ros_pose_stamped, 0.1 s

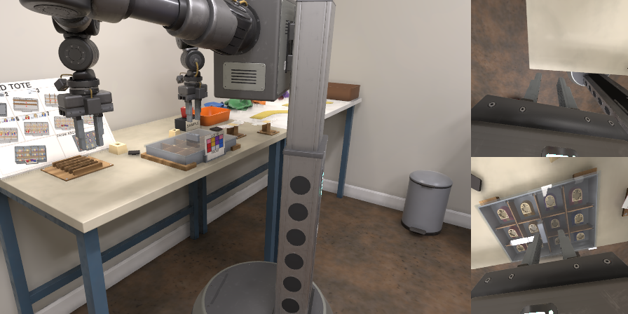R 313 -82 129, 1 0 -100, -31 -95 0, 34. L 360 416 172, 0 0 -100, -45 -89 0, 32. Base. Camera -222 1085 425, 28 -90 -33, -95 -31 1
right_pose: {position: {x: 0.3134, y: -0.0824, z: 0.1294}, orientation: {x: -0.988, y: 0.155, z: -0.004, w: 0.000}}
right_gripper: {position: 0.0336}
left_pose: {position: {x: 0.3602, y: 0.4157, z: 0.1715}, orientation: {x: 0.973, y: -0.229, z: 0.001, w: 0.000}}
left_gripper: {position: 0.0315}
base: {forward: 0.0000, left: 0.0000, turn_left: 0.000}

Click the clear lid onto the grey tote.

right_pose: {position: {x: 0.3260, y: -0.1272, z: 0.1503}, orientation: {x: -0.988, y: 0.155, z: -0.002, w: 0.000}}
left_pose: {position: {x: 0.3605, y: 0.4144, z: 0.1720}, orientation: {x: 0.973, y: -0.229, z: 0.001, w: -0.001}}
